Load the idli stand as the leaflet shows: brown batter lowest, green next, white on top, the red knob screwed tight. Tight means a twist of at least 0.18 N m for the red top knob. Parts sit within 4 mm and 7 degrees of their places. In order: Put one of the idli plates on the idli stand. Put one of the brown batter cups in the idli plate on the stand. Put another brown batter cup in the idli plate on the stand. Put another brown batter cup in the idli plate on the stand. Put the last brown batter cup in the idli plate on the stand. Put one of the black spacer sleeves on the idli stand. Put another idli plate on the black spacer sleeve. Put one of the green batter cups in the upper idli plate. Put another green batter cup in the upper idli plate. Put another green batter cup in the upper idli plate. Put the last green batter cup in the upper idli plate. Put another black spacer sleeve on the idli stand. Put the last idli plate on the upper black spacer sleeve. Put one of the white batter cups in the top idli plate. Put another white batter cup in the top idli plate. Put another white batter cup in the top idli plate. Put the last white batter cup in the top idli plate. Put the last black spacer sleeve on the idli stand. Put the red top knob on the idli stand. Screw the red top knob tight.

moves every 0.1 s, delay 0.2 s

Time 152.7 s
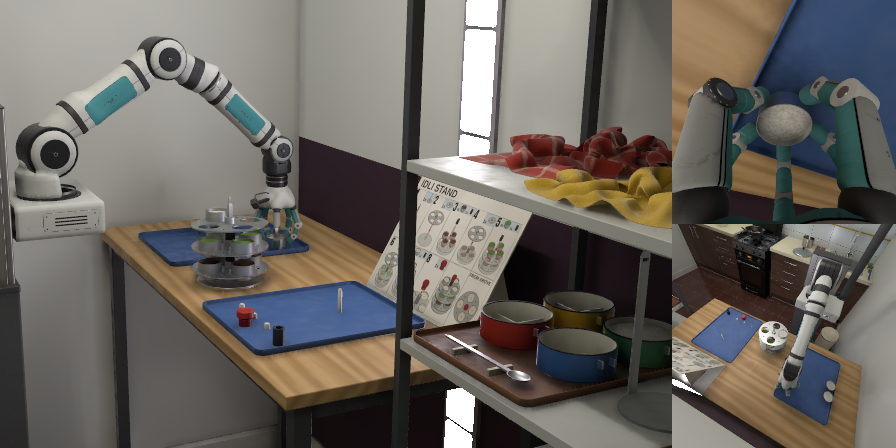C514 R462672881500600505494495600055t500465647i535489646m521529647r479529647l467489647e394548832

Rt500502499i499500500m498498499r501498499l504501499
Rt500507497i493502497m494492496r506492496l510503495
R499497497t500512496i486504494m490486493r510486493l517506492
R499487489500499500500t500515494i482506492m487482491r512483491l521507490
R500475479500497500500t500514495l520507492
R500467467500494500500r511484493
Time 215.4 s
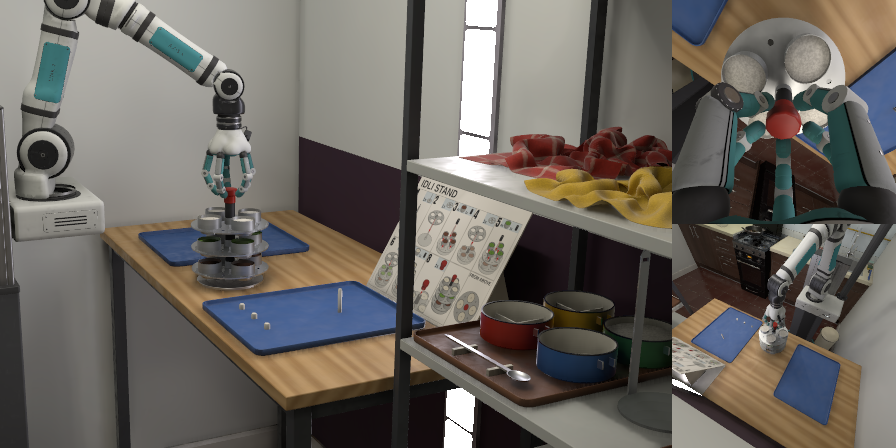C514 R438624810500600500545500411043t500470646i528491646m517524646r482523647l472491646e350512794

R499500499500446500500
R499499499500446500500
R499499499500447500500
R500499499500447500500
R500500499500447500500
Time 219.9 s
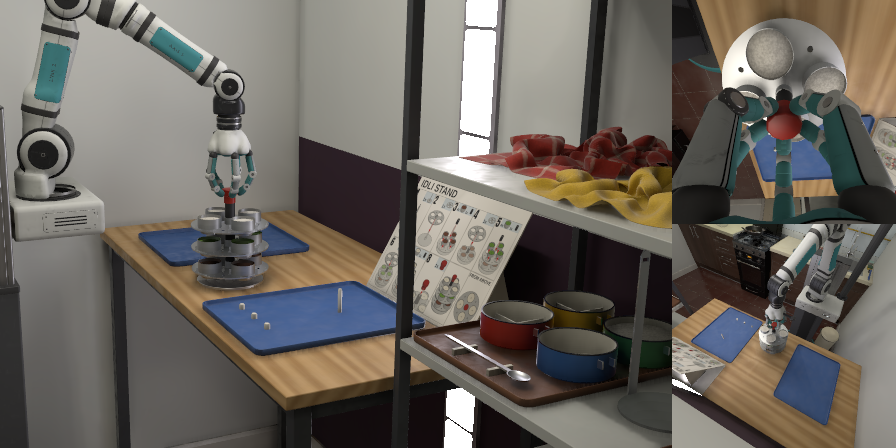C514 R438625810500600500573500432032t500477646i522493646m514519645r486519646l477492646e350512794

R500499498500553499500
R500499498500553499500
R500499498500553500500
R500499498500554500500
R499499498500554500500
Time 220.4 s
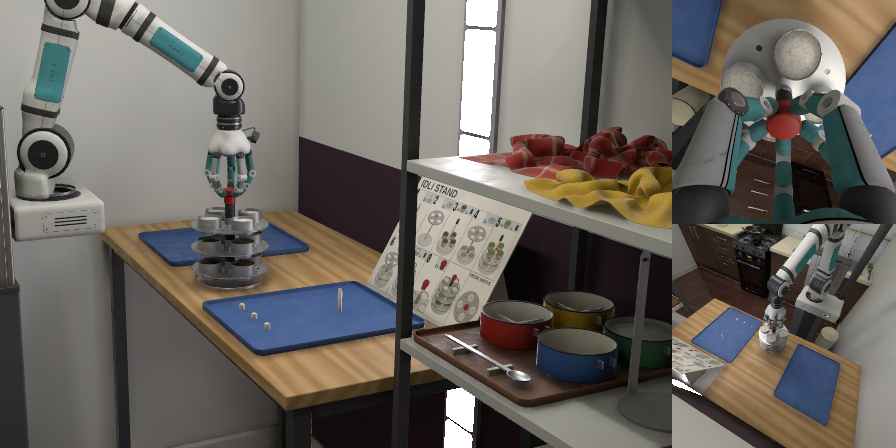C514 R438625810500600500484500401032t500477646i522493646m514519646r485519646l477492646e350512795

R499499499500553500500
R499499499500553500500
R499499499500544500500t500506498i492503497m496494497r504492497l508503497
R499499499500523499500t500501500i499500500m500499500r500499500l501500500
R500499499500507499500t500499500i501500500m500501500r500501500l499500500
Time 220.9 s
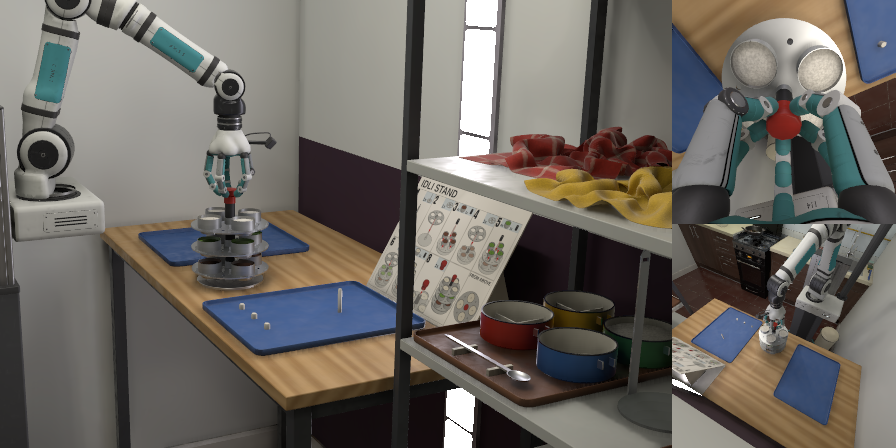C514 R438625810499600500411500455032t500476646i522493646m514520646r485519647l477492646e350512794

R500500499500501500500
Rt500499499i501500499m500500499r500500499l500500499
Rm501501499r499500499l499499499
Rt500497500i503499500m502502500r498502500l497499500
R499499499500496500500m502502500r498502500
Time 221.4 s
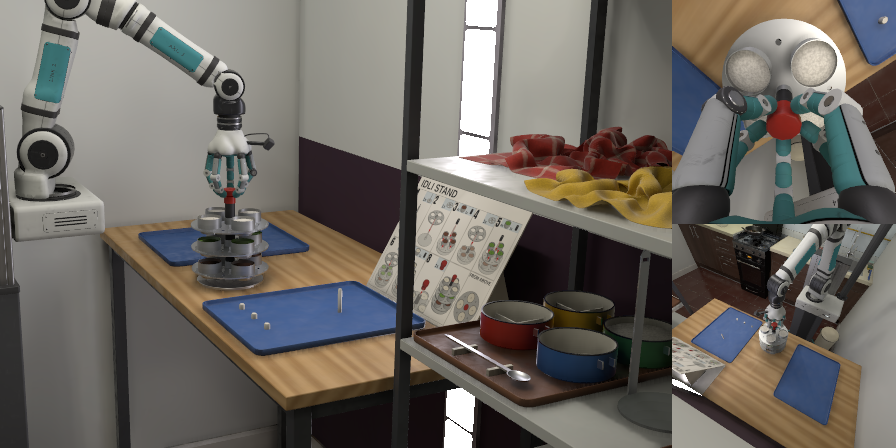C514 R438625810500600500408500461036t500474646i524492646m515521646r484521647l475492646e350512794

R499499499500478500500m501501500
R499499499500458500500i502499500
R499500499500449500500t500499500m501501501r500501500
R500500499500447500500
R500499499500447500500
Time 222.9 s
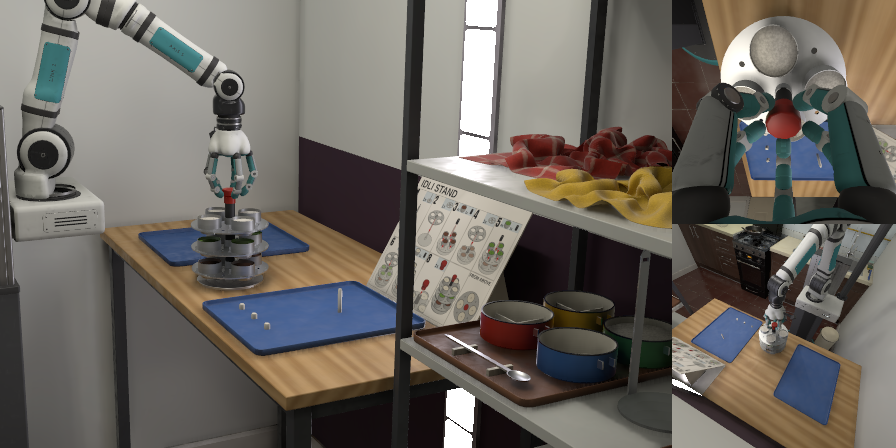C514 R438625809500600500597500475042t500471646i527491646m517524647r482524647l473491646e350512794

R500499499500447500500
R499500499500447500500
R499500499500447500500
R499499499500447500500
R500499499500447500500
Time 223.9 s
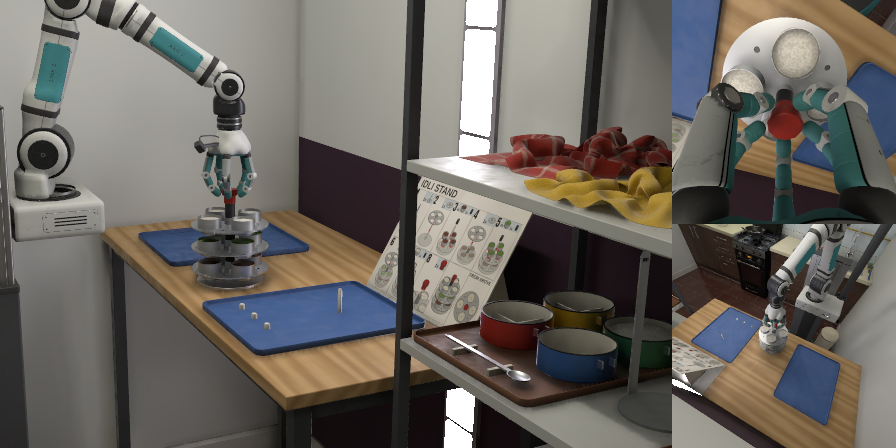C514 R438625809500600500485500599042t500471646i527491646m517524647r482524647l473491646e350512794

R500500499500447500500
R499500499500446500500m500499500r501500500
R499499499500446500500t500503500i497501500m498497500r503497500l503501500
R499499499500447500500t500504500i496501500m497496500r503496500l504502500
R499499499501461500500m497496500r503496500l504502500
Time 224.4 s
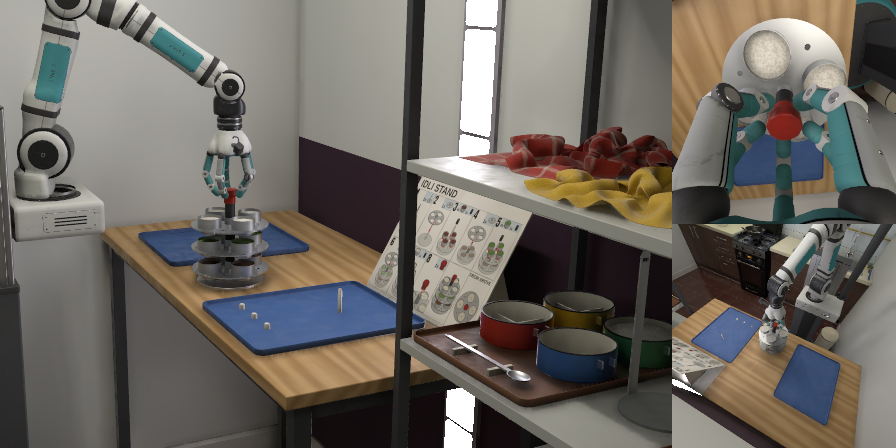C514 R438625810500600500409500541041t500472646i527491646m517523647r483523647l473491646e350512795

R499499499501482500500t500504500i496502500m497496500r503496500l504502500
R500499499t500504500i496502500m500499500r501500500l505502500
Rt500499500i500501500m499498499r502499499l501500499
Rt500503498i494502497m495493496r505493496l507502496
R499500499500513500500t500508496i487503493m491486492r510487492l513504493
R500500499500532500500t500514493i480506489m487481488r513482488l520507489
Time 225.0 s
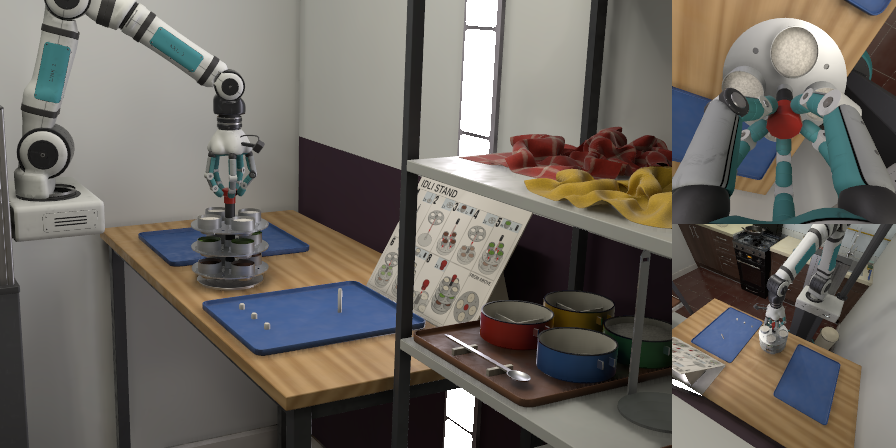C514 R438624810500600500400500507035t500475647i524493647m515521647r485521647l476492647e350512794

R500499499500545500500t500514493r513482488l520507489
R500499499500550500500i481507489m486483488
R500499499500550500500r512482489
R500499499500550500500l520506489
R500499499500550500500
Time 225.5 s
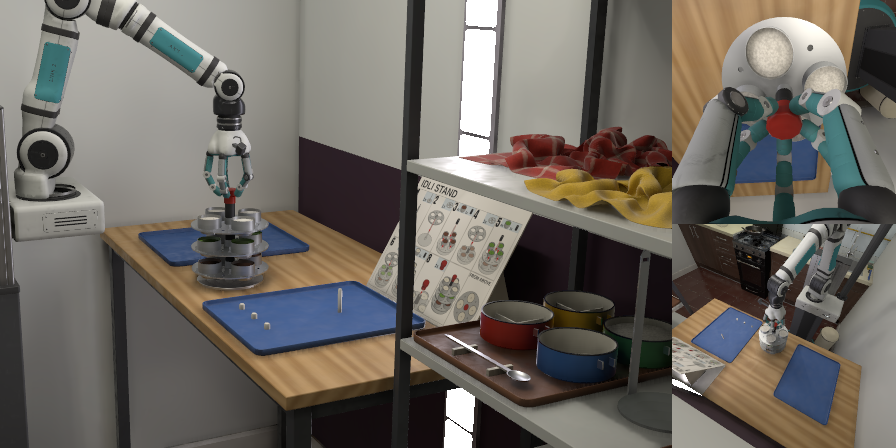C514 R438625810500600500427500568031t500477646i522492646m514519646r486519646l478493646e350512794

R500499499500550500500
R500499499500550500500
R500499499500550500500
R500499499500550500500
R500499499500550500500
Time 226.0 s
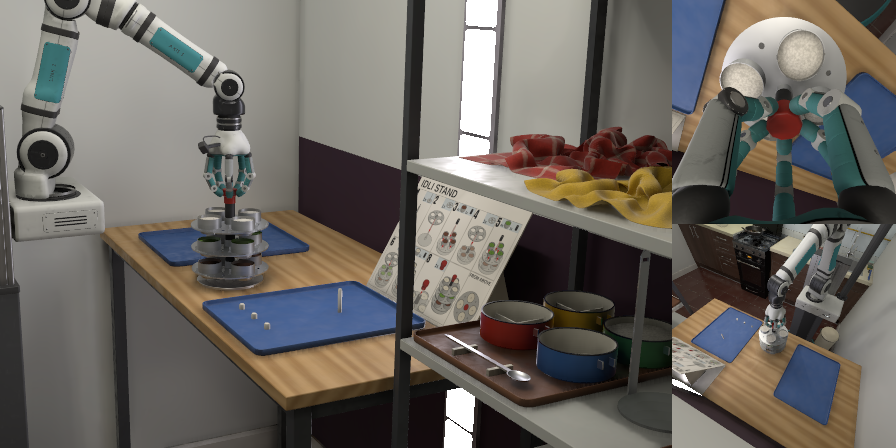C514 R438625810500600500510500599031t500477646i522492646m514519646r486519646l478493646e350512794

R500499499500550500500
R500499499500550500500
R500499499500543500500
R500499499500532500500
R500499499500524500500
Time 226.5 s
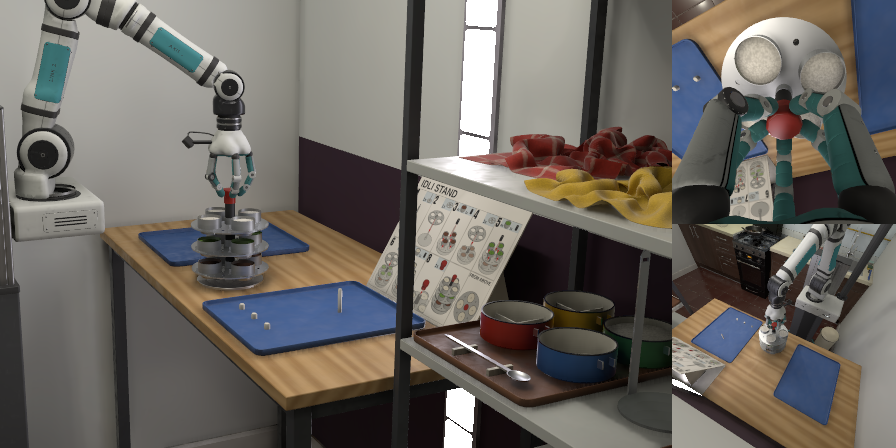C514 R438625810500600500585500553031t500476646i522492646m514519646r486519646l478493646e350512795

R500499499501522500500i481508489r511482489l519505489
R500499499501521499500
R500499499500521499500
R500499499500521500500
R500499499500522500500
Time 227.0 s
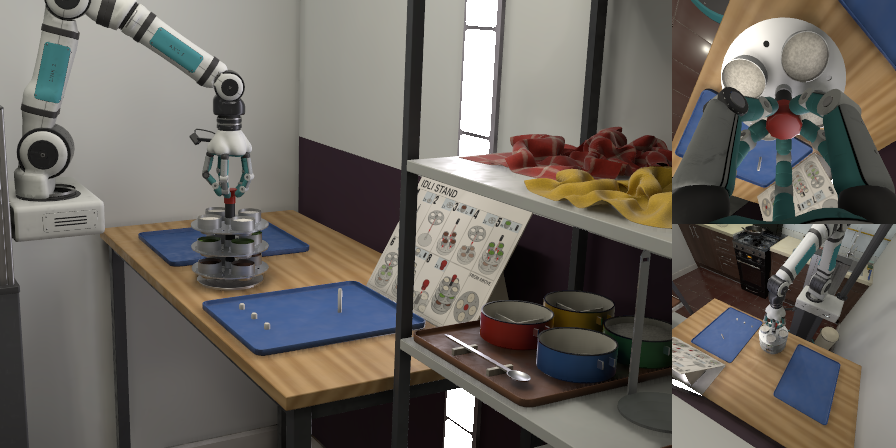C514 R438625810500600500599500511031t500476646i522492646m514519646r486519646l478492646e350512794

R500499499500522500500
R500499499500521500500
R500499499500521500500
R500499499500522500500i481509489m485484489
R500499499500522500500
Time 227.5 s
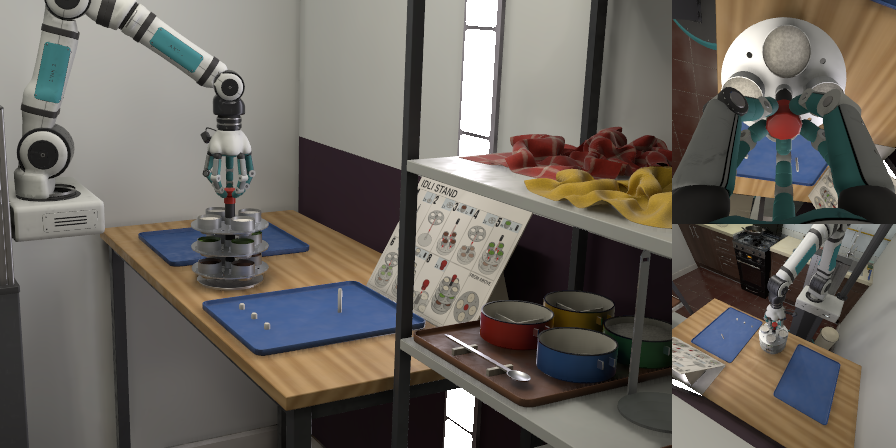C514 R438625810500600500596500471031t500476646i522492646m514519646r486519646l478492646e350512795

R500499499500521500500
R500499499500521499500
R500499499500522499500
R500499499501522500500
R500499499501522500500
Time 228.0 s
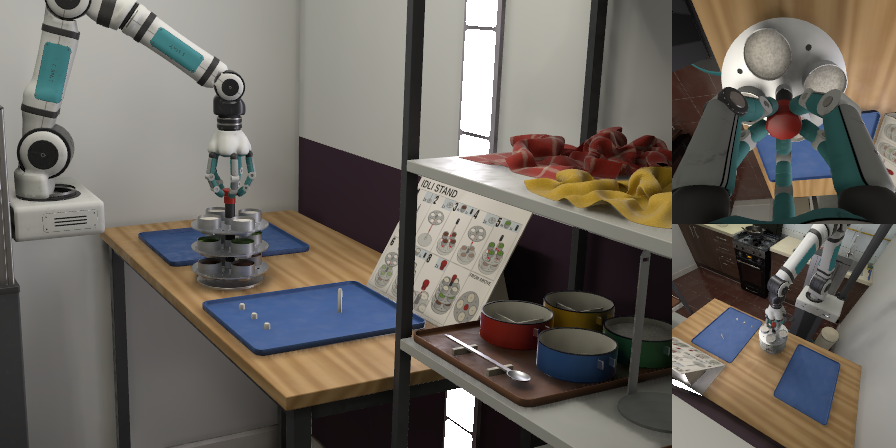C514 R438625810500600499577500436031t500476646i522492646m514519646r486519646l478492646e350512795

R500499499500522500500
R500499499500522500500
R500499499500522500500
R500499499500522500500
R500499499500522500500r510482490l520504490
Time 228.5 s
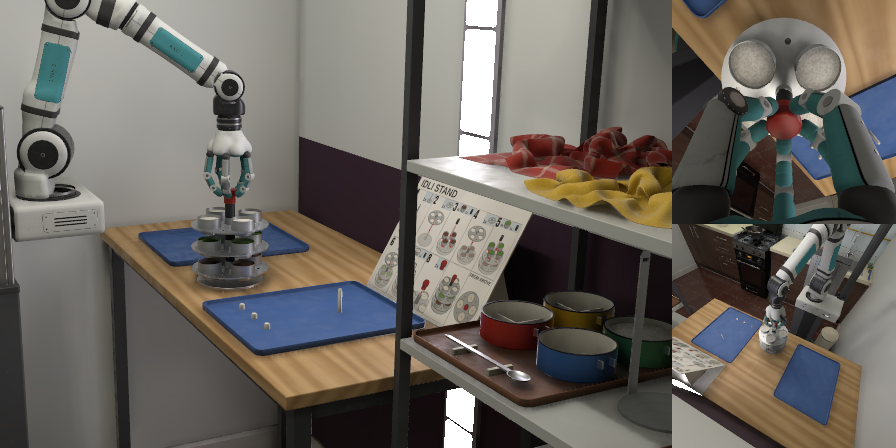C514 R438625810500600500546500411031t500476646i522492646m514519646r486519646l478493646e350512795

R500499499500522500500
R500499499500518500500
R500499499500512500500
R500499499500500500500i482511489m484486489r509481490
hold
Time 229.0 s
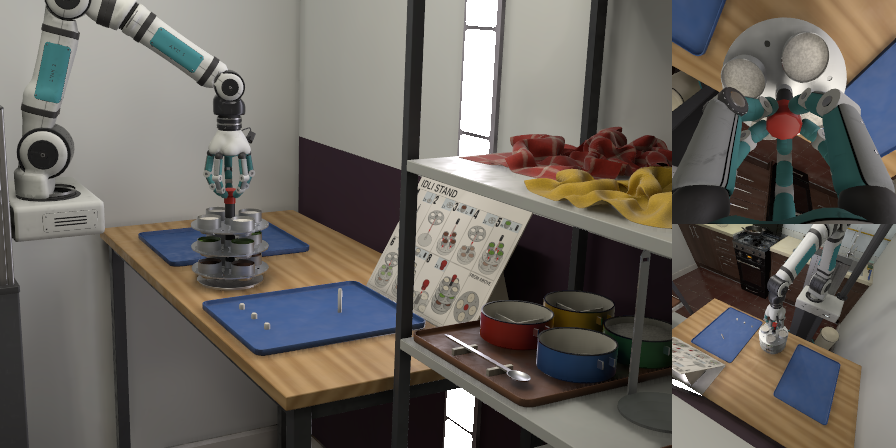C514 R438625810499600500512500401031t500476646i522491646m515518646r487519646l478493646e351512795

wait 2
Rm484485488r509481489l521503489
hold
R500500499500504500500
R500500499500510500500
R500499499500510500500
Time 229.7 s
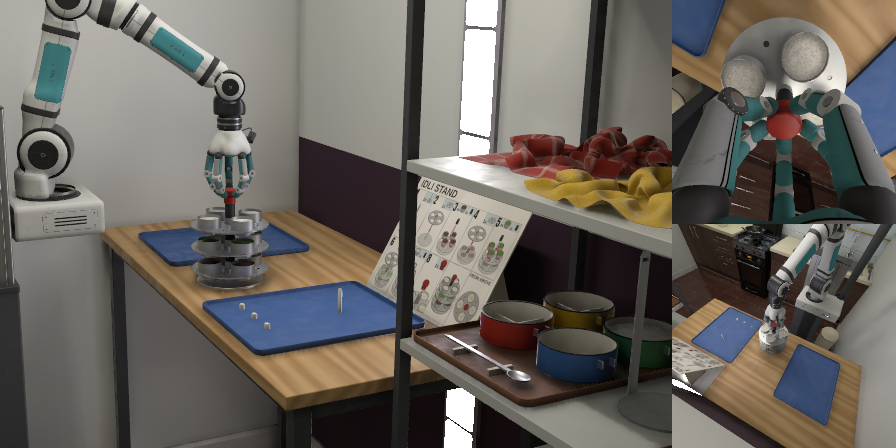C514 R438625810499600499514500401031t500476646i522492646m514519646r486519647l478493646e351512795

hold
hold
Ri482510489m485485489r509482490l520503490
Rt500507497i492506496m492493496r504491496l510501496
Rt500499500i499500500m499500500r500499500l501500500
Ri501500500m500501500r499500500l499500500
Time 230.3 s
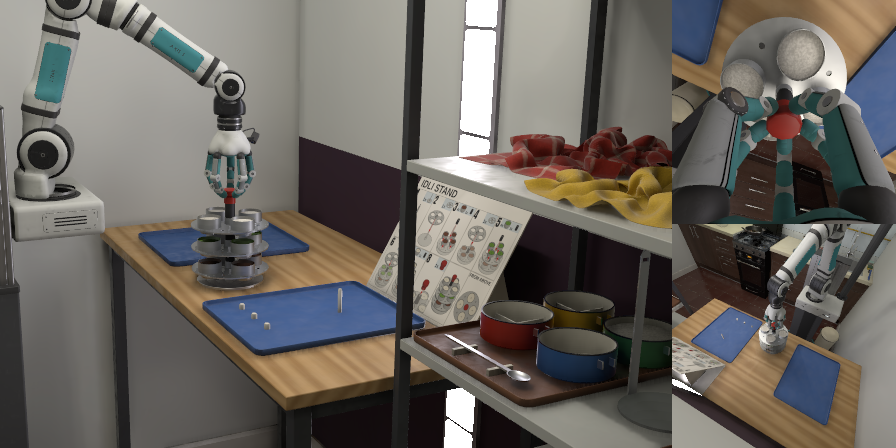C514 R438625810499600499506499400031t500476646i522491646m515518647r487519647l477493646e351512795

R500500499r499500500
Rt500500499i501501499m500501499r499500499l500499499
R499500499t500499499i502500499r499501499l499499499
Rt500497500i503500500m501503500r498502500l498498500
Rt500497500r498502500l498498500
Rm502503500l498499500
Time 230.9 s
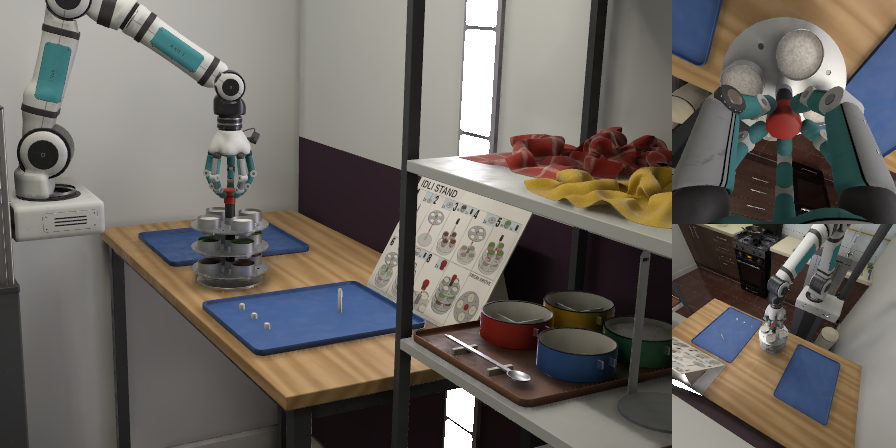C514 R438625810499600499505499400037t500473646i525491646m516521646r485522647l474492646e351512795

Rr499502500
Rt500500501i502500501r499501500
Rt500500501m500501500
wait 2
R497487499t500498500i502500500m501502500r499502500l498499500
R493474498t500494500i506499500m503504500r496504500l494498500
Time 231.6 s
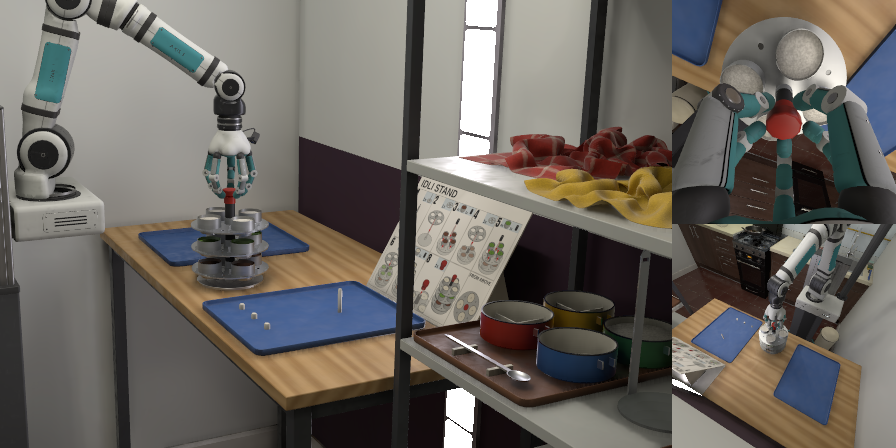C514 R438625810499600499504499400042t500471647i528491647m517524646r483524647l473491646e351512795

R484466497t500491500i509497500m505507500r495507500l491497500
R475465495t500489500i510497500m506509500r493508500l490497500
R474469495t500489500i511496500m507509500r493509500l489496500
R479475496t500489500i511496500m507510500r493510500l489496500
R487483497t500489500i511496500m507510500r493510500l489496500
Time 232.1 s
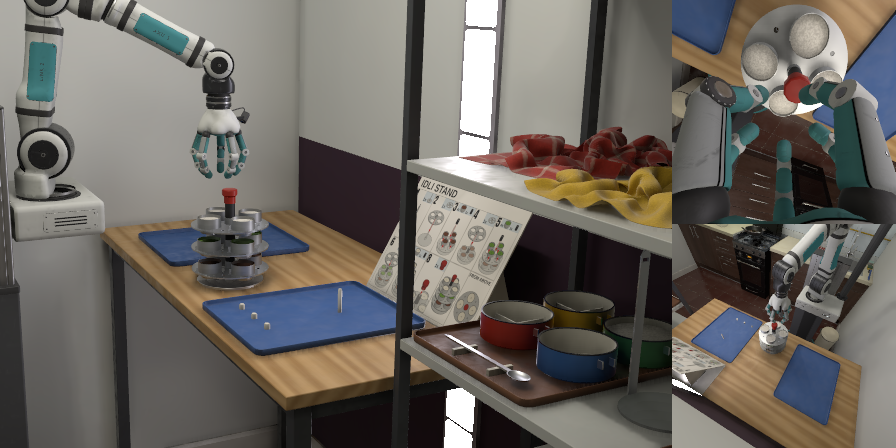C514 R429609808500600499504499400066t500458647i539488647m524533646r476533647l462488646e335510792

R493488498t500490500i510497500m507509500r494509500l490497500
R497494498
R499497499
Rm501501500
hold
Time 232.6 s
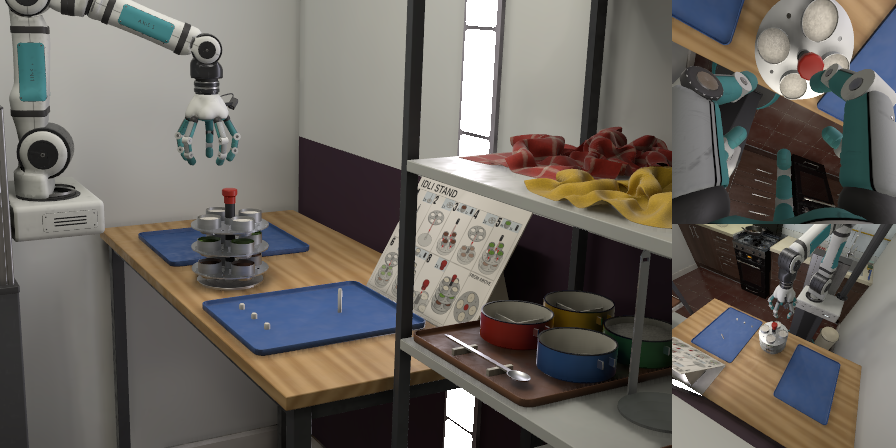C514 R425604807499600499504499400093t500445647i551483647m532544646r468544647l449483646e330510791

hold
hold
hold
hold
hold
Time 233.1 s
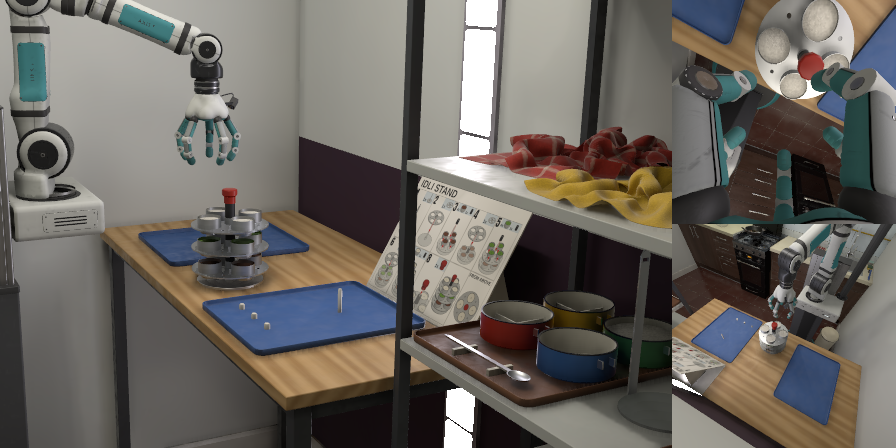C514 R425603807499600499504499400093t500445647i552483647m532544646r468544647l449483646e330510791

hold
hold
hold
hold
hold
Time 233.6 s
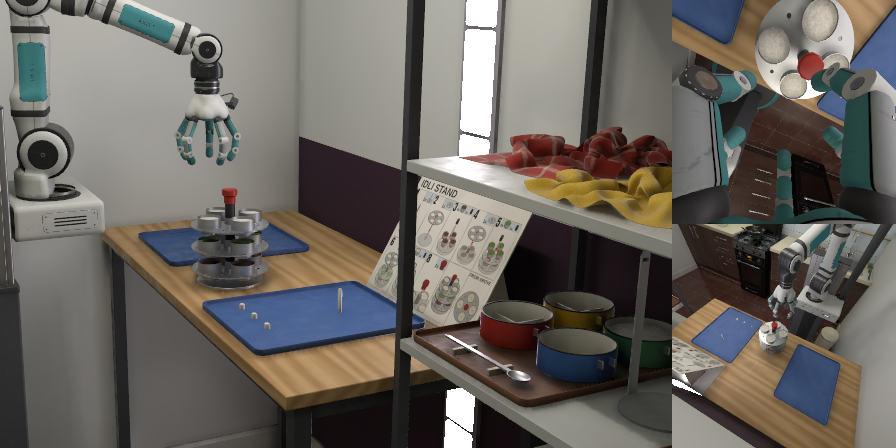C514 R425603807499600499504499400093t500445647i552483647m532544646r468544647l449483646e330510791

done
